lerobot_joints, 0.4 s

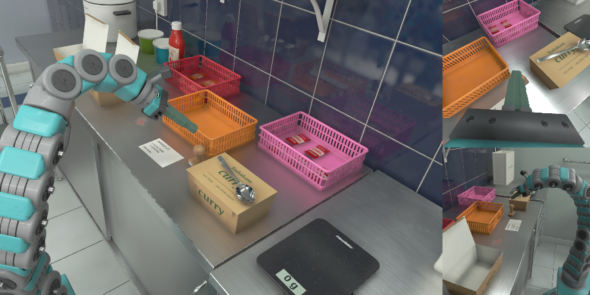R joints -49 -3 7 16 115 -33 63, 506 -14 1030, 67 -38 -64, -59 -79 -14, 0. Torso joints 206. Camera 39 -673 1535, 54 62 -57, 79 -61 8
{"j1.pos": -49.0, "j2.pos": -2.8, "j3.pos": 7.1, "j4.pos": 15.7, "j5.pos": 115.4, "j6.pos": -33.0, "j7.pos": 62.6, "grip.pos": 0, "t1.pos": 205.8}

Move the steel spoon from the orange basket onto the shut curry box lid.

{"j1.pos": -54.8, "j2.pos": -3.9, "j3.pos": 8.3, "j4.pos": 16.5, "j5.pos": 117.5, "j6.pos": -30.8, "j7.pos": 53.5, "grip.pos": 0, "t1.pos": 205.8}
